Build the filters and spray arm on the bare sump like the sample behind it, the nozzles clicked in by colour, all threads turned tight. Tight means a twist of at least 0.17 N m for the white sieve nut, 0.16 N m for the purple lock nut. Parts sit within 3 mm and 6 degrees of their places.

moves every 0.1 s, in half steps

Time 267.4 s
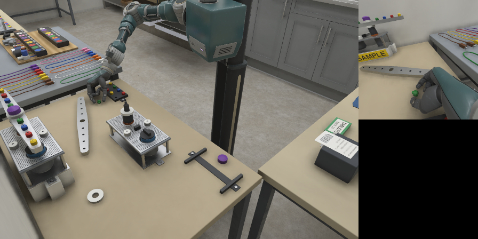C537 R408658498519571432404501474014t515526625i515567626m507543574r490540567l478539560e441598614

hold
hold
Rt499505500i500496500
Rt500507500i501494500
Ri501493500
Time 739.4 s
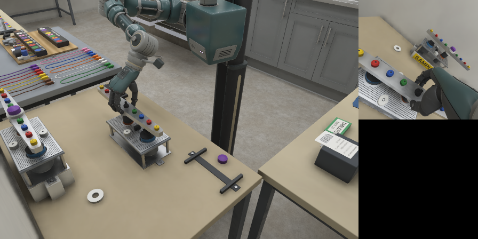C537 R453627439498600501425499434037t514520624i524572626m507573625r490543556l478542551e433564528

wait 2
Rt501509498i500496499m499495498
Rt500501500i500499500m500499500
Rt500499500i500501500m500501500
Rt500499500i500502500m500502500
Rt500498500i500503500m500502500
Rt500497500i500503500m500503500
Rt500492500i500508500m500508500r500498503l501498502
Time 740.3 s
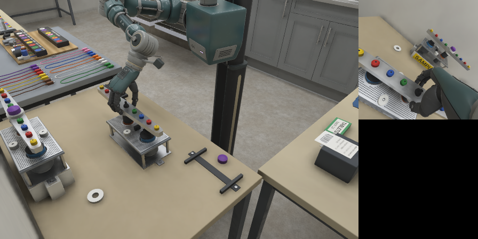C537 R453627439498600501425499434044t514517625i524576626m507576625r490543556l478542551e433564528

Rr500497504l500499503
Rt501495500r500499505l501498506
Rr500499503l500499503
Rr500500502
Rr500500502l501499503
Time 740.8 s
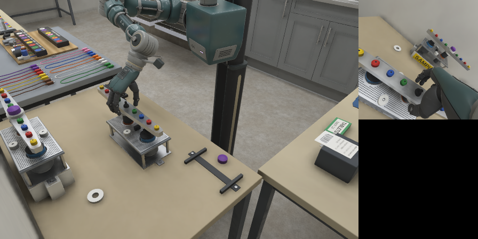C537 R453627439498600501425499434057t515510625i524582626m507583625r490540561l478540556e433564528

Rr500500502l501499503
Rr500500502
R502488499r500500502l500500502
R502468499r500500502
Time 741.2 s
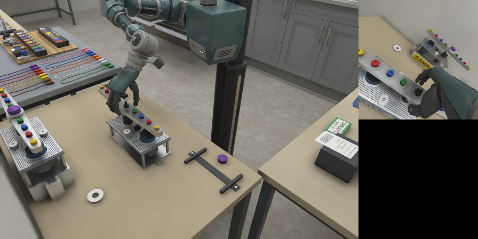C537 R453627439498600501425500434057t515510625i524582626m507583625r490540564l479539559e433564528

R502450499r500500502e505472506
R503446500e506468508
R503458500
R503480500
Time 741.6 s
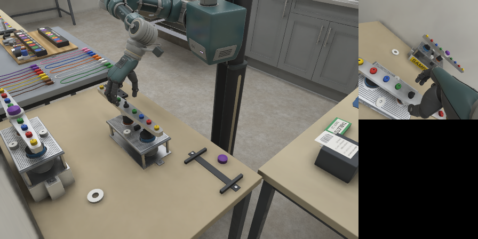C537 R453617439498600501425499434057t515510625i524582626m507583625r490540566l479539560e434558529

hold
hold
hold
B500503503
B500512509
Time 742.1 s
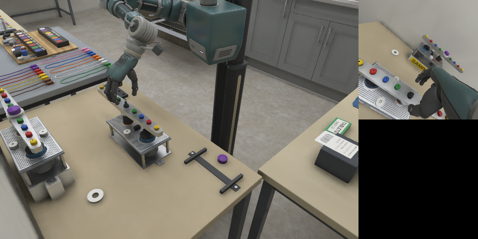C537 R453616439498600501425499434057t515510625i524582626m507583625r490540566l479539560e434558529

B501526517
B501539525
B501550532
R505500496 B500557537
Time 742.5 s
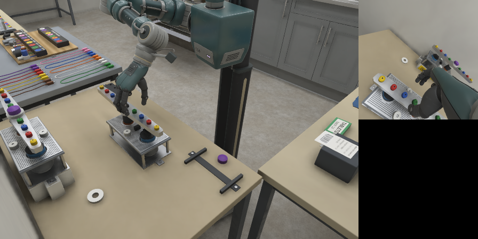C537 R466617421498600501429500429057t515510625i524582626m507583625r490540566l479539560e441558509

B500560539
B500559539
B500555536
B500548532
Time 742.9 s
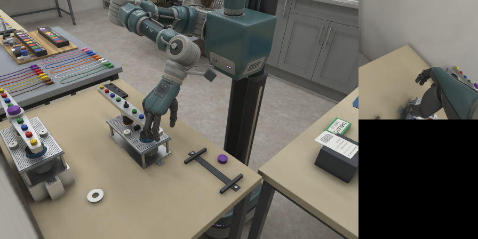C537 R491617391498600501438500422057t515510625i524582626m507583625r490540566l479539560e456558477

B500537525
B500525517
B500512508
hold
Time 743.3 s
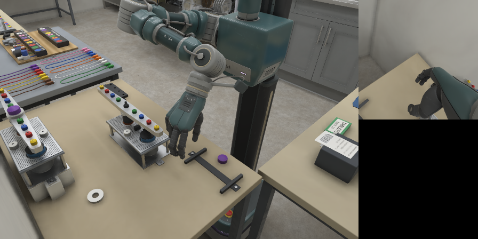C537 R504617378498600501442500418057t515510625i524582626m507583625r490540566l479539560e465558462

hold
hold
hold
hold
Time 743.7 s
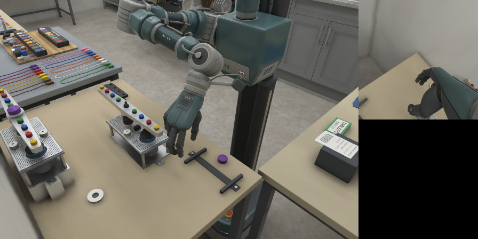C537 R503616379498600501442499419057t515510625i524582626m507583625r490540566l479539560e464558462

hold
hold
hold
R487492500500498500500
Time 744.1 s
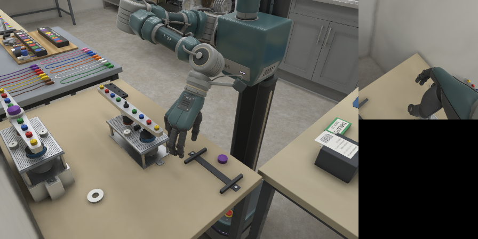C537 R504617379498600501442499418057t515510625i524582626m507583625r490540566l479539560e464558462

R466486496
R433488492500496500500
R407494489499492498500
R392500489499490498500e463520547
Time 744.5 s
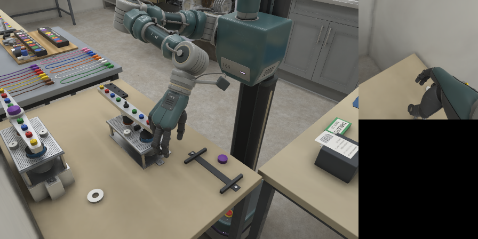C537 R491615377499600501445500416057t515510625i524582626m507583625r490540566l479539560e460560468

R386500489500490500500e468520543
R388500487500490500500e475522536
R388504487500490500500e478526530
R390514488498490501500e482530522
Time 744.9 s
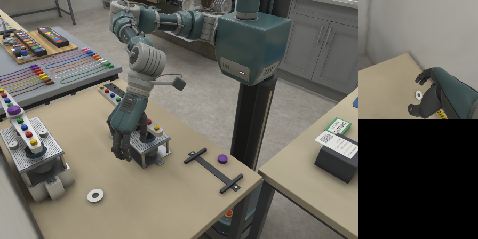C537 R467615374499600501451500413057t515510625i524582626m507583625r490540566l479539560e454564476

R393526488498490501500e486534514
R402544489499490498500
R410562490499490498500
R427582492498490501500
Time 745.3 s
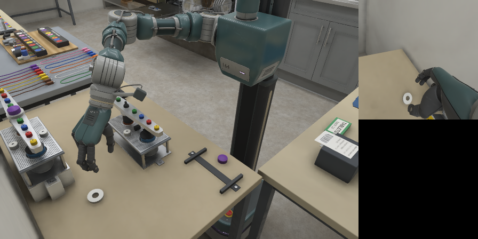C537 R445624372500600500458500409057t515510625i524582626m507583625r490540566l479539560e451573477

R447596494498490501500
R466604496498490501500e501560492
R480604498500492500500
R493586498500494500500
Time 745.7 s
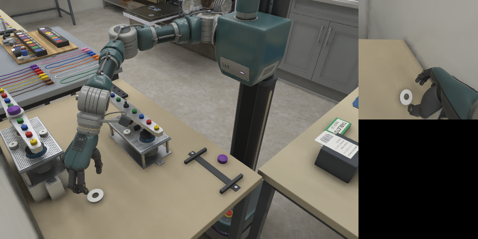C537 R436642371500600500464500407057t515510625i524582626m507583625r490540566l479539560e451585476

R500564500498496501500
R503532500498498501500
hold
R503498500
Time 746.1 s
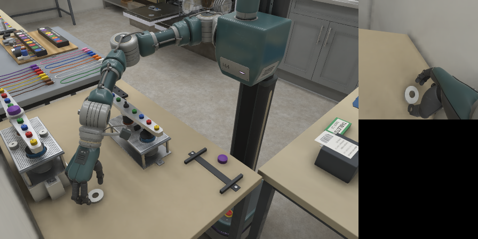C537 R436653371500600500466500406057t515510625i524582626m507583625r490540566l479539560e452590475

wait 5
R501498502
hold
R503498500
hold
R504506499
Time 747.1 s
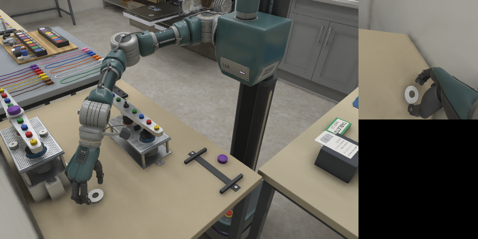C537 R435653371500600500466500406057t515510625i524582626m507583625r490540566l479539560e452590475

R507520499
R507528499
R507526499
R504516499
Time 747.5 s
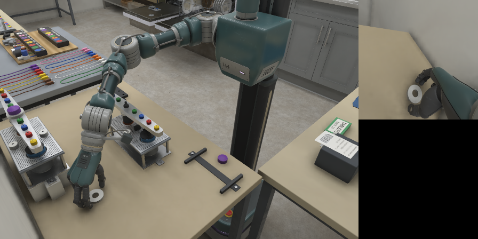C537 R436658371500600500466500406057t515510625i524582626m507583625r490540566l479539560e452593475

hold
Ri499501500
hold
Rt500501500
Rt500505500i500495500m500495500
hold
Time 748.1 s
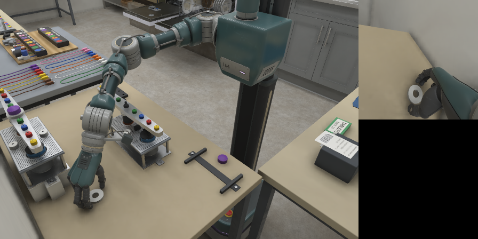C537 R436658370500600499466499406057t515510625i523582625m507582625r490540566l479539560e452593475

hold
Rt500505500i500495500m500495500
Ri500495500m500495500
Rt500505500i500495500
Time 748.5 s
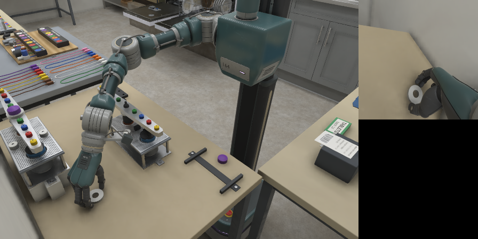C537 R436658370500600499466499406048t515514625i524578626m506575625r490540566l479539560e452593475

Rt500505500i500495500m500495500
Ri500495500m500495500
Rt500500499i500494500m500501500
Ri500494500m500501500
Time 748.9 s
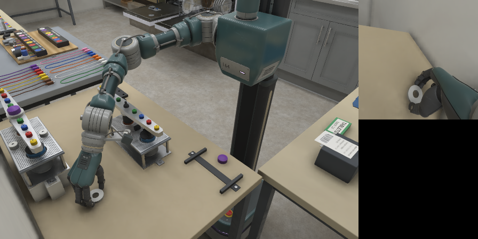C537 R436658370500600499466499406043t515514625i524574626m506572625r490540566l479539560e452593475

Ri500494500
Rt500501500i500493499
Rt500506500i499497499m500498499l500500499
Rt501509500i499497499m500497499r500500497l500500497
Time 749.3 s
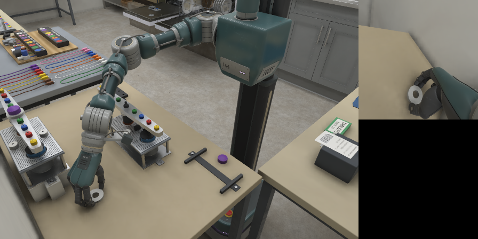C537 R436658370500600499466499406043t515514624i524571626m507573625r490540566l479539560e452593475

R504506505l501500497
Ri500496500m500497500r500500497
Rr500500497l501501497
Ri499495499
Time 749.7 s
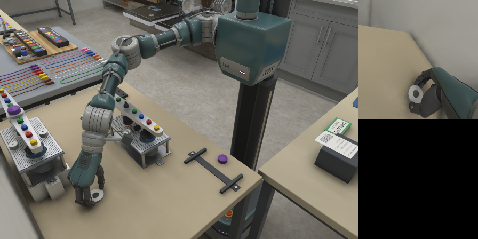C537 R436658370500600499466499406042t515516624i524572626m507573625r490540562l479539556e452593475

Rr500500497
R502496503r500501498l500501498
R502476503
R502444503e495464507
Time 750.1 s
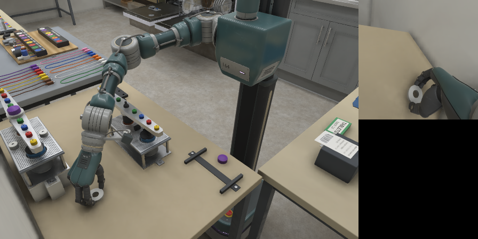C537 R436657371500600500466500406042t515515624i524572625m507572625r490541559l479541554e452593475

R505412506r499501499
R506398513
R509396524
R511400537
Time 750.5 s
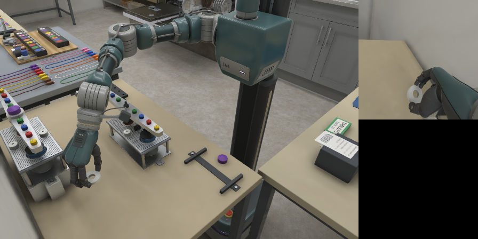C537 R437637373500600499466499406042t515515624i524572625m507572625r490542559l479541553e450582480

R516406552e484450551
R518418568e484452566
R521434581
R525452593
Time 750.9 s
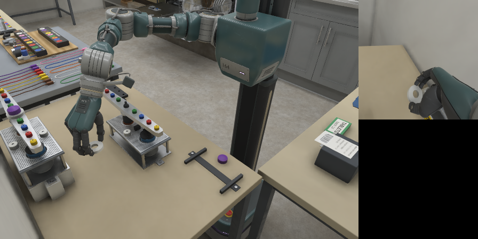C537 R440620387500600499466499406042t515515624i524572625m507572625r490542559l479541553e446572493

R527468598
R528482603
R528494606e497500599
R528498606e504498604
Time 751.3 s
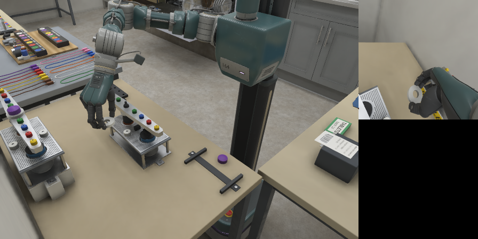C537 R445616408499600499466499406042t515515624i524572625m507572625r490542559l479541553e444571514

R528500606
R529502604
R527500601
R523502587
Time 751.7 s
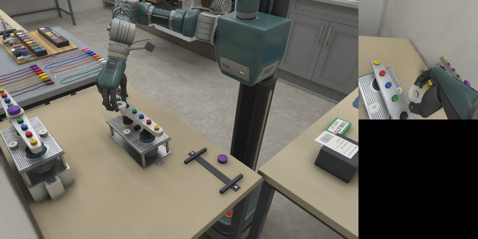C537 R450616430499600499466499406042t515515624i524572625m507572625r490542559l479541553e447572535

R518504565
R514506537
R507504515
hold
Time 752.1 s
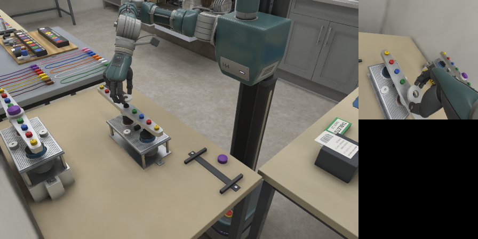C537 R452617439500600499466499406042t515515624i524572625m507572625r490542559l479541553e450574544

Rt499507499i500496500
hold
R504504499501500502500
R505514496504500505500
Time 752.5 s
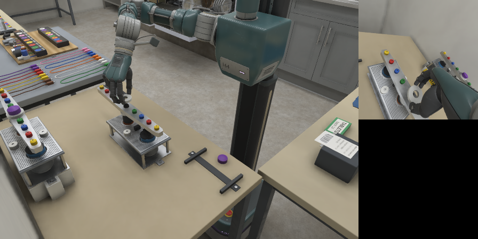C537 R452617439499600500466500406042t514515624i524572626m507572625r490542559l479541553e450574544

R505522496504500505500
R503524498
R503522500t502507499
R503520500
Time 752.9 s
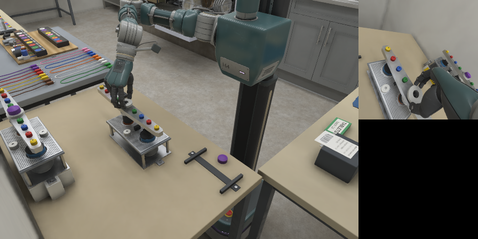C537 R452622439498600502466501406042t514515624i524571626m507572625r490542559l479541553e449576543

R503512500
hold
R503500500
hold
hold
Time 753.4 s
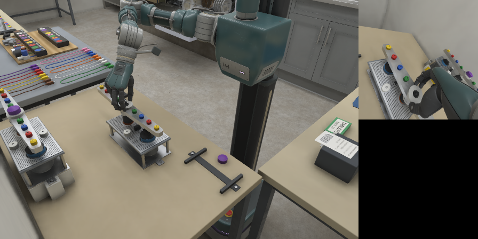C537 R452623439498600501466500406042t515515624i524572626m507572625r490542559l479541553e449576543

hold
hold
R502502499
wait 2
R503502500501500502500
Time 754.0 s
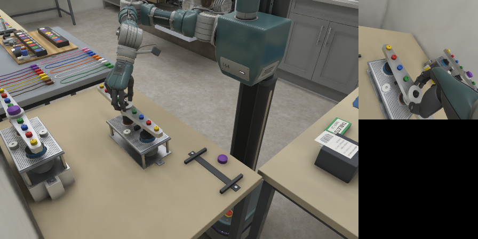C537 R452623439498600501466500406042t515515624i524572626m507572625r490542559l479541553e449576543

hold
hold
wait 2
Rt500504500i500498499m500498499
Rt500501500i500499500m500499500
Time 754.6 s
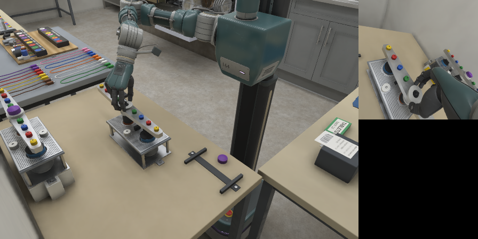C537 R452623439497600501466500406042t515515624i524572626m507572625r490542559l479541553e449576543

R503500500t500499500i500501500m500501500
Rt500499500i500502500m500502500
Rt500498500i500503500m500503500
Rt500497500i500504500m500503500
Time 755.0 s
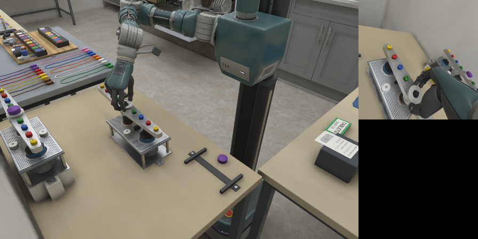C537 R452624439497600502466500406045t515513624i524573626m507574625r490542559l479541553e449576543

Rt500494500i500511500m500508500r500500502l500500502
Rt500497500i499512500r500499504l500500503
Rt501500500i499508500r500499505
Rt500502500i499501500r500499505
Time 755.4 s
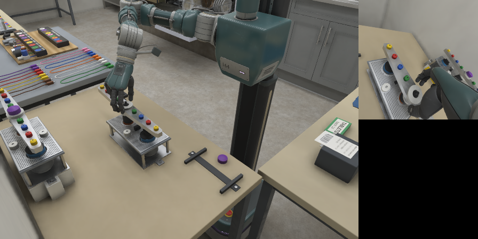C537 R452624439497600502466501406059t515509624i524584626m507582625r490541562l478541556e449576543

Rt500502500i500498500r500499503l500500502
Rr500500502
R506492498500498500500t500501500r500500501
R510474497500496500500i500499500l500499501e501486502
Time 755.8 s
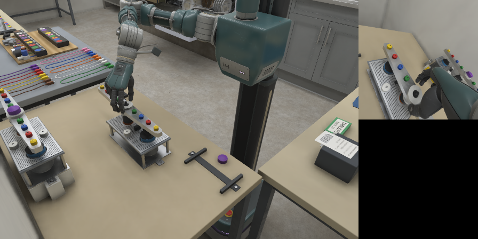C537 R452623439497600502466501406056t515511624i524583626m507582625r490540566l478541558e449576543

R525460490500490500500e499480493
R557462478500478500500e494482479
R586474467499468498500l501499501e490484462
R601486460499462498500e487484452
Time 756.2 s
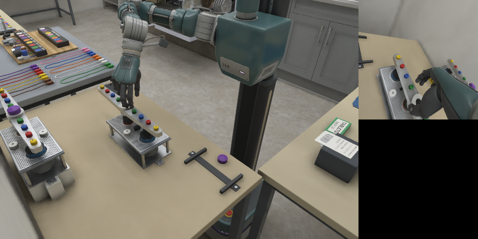C537 R462617435497600501480501402055t515511624i524582626m507582625r490540566l478540559e448572538

R606490459499462498500
R606494459499462498500
R606496459499462498500
R606498459499462498500
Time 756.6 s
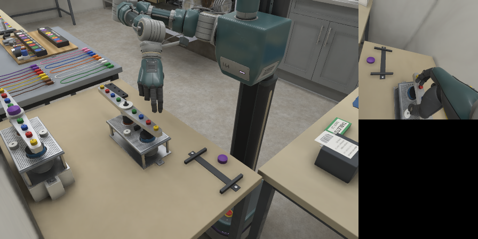C537 R484615426498600500507500400055t515512624i524582626m507582625r490540566l479539559e445569524

R607500461502462499500e496486414
R606504459502460499500e499490409
R606510459499460498500e505494407
R604520461499462498500
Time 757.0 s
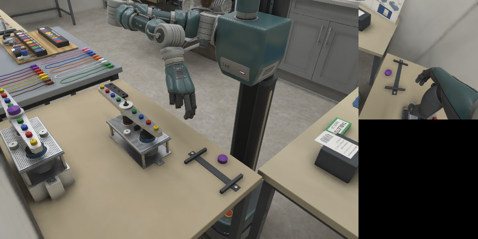C537 R506616418498600500535501406055t515512624i524582626m507582625r490540566l479539559e445567504

R600530461499462498500
R595544462500462497500
R586560467500462497500
R576574473499462498500e520546425
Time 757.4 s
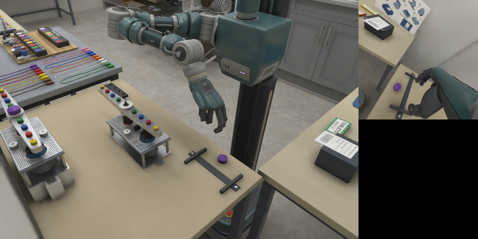C537 R525625410499600500559500420055t515512624i524582626m507582625r490540566l479539559e449572484

R559588478499462498500
R540596486499464498500
R525592493500468497500
R513576497500476500500
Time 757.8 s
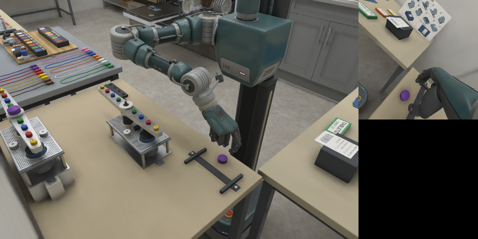C537 R534644407500600500578500438055t515512624i524582626m507582625r490540566l479539559e452585473

R507552499500486500500
R504526499500494500500
hold
hold
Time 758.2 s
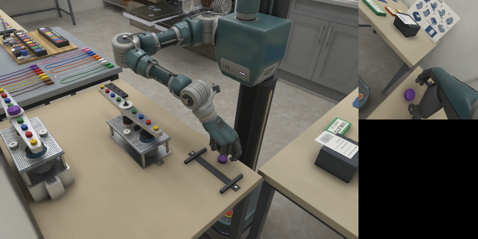C537 R535651406500600500582500443055t515512624i524582626m507582625r490540566l479539559e453590472

R502510503t500502500i500498500m500498500e502498499
R504522505i500499500m500499500
R505530506t500507500i500497500m500497500r500500498l500500499
R505530503t500501500i500499500m500499500r501500500l500500501
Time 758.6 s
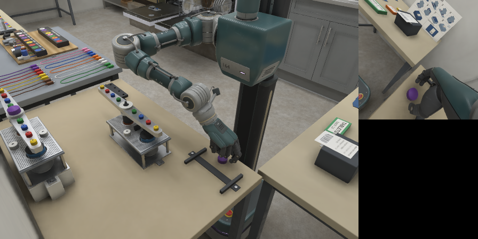C537 R535655407500600500582500443052t515514624i524581626m507581625r490540566l479539559e453591472

R503524500t500505500i500497500m500497500r500500499l500500499
R503518500t500499500i500499500m500499500r500500501l500500501
Rm500499500
hold
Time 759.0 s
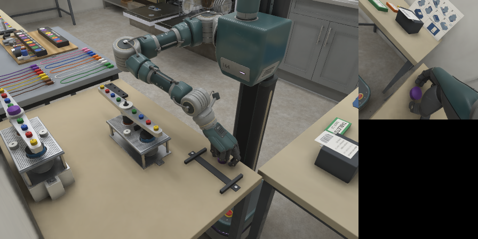C537 R535658407501600500582500443048t515516624i524578626m507578625r490540566l478539560e454594472

hold
Rt500505500i500494500m500494500
Rt500511500i500488500m500489500
Rt500511500i500488500m500488500
R502502499t500503500i500498500m500499500
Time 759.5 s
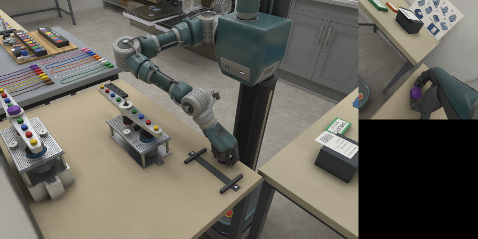C537 R535658407501600500582500443031t515523624i524569626m507569625r490540566l478539560e454594472

Rt500506499i500496499m500498499r500500498l501500498
Rt501510497i499496498m500496498r500500497
Rt501511498i499494499l501500497
Ri499494499m499494499r500500497l501500497
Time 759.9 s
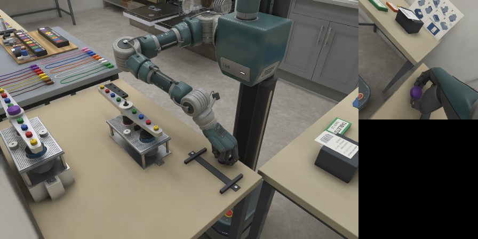C537 R535658407501600500582500443028t515526624i523568625m507569625r490540564l479539558e454594472

Rr500500497
Rr500500497l500500498
Rr500500497l500500498
R503490500500498500500
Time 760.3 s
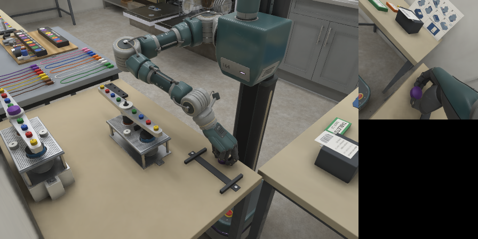C537 R535658407501600500582500443027t515526624i523567625m506568625r490540560l479539555e454594472

R501466502500494500500t500510498r500501497l500501498
R498438501498484501500t500508498i500496499m500496499l500501498
R494416502500472500500t500507499i500497499m501497499
R487406506500462500500r499501499l500501499
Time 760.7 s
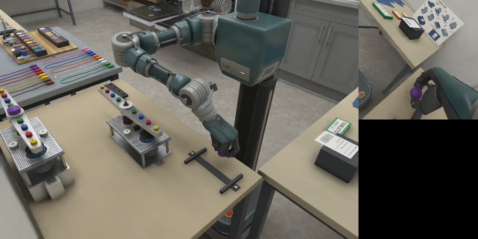C537 R534647408500600500588500452027t515525624i524567625m506568625r490541558l479540552e453588473

R476404509500460500500l500501499
R464410513500460500500t501509498i499496499r500501499e491474515
R451420519502460499500t501510497m499495498r500501499l500501499e489480519
R440430525502458499500t501511497i499495499
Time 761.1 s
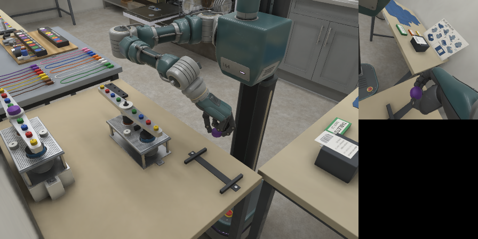C537 R527628410501600500598499479027t515526624i523567625m507569625r490542557l478541551e451583476

R428442529500458500500r500501499
R420456531501460502500t501510498
R415468532501460502500
R414478533501460502500
